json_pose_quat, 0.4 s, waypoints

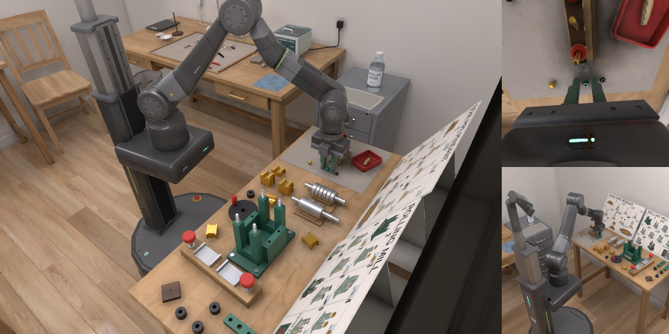R 652 93 16, 0 0 -100, 99 -16 0, 22. Base. Camera 900 -751 753, -42 64 -64, 87 49 -7
{"arm": {"position": [0.652, 0.093, 0.016], "rotation": [0.000, 0.760, 0.649, -0.001], "gripper": 0.022}, "base": [0.000, 0.000, 0.000]}

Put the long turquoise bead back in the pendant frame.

{"arm": {"position": [0.652, 0.093, 0.017], "gripper": 0.000}}
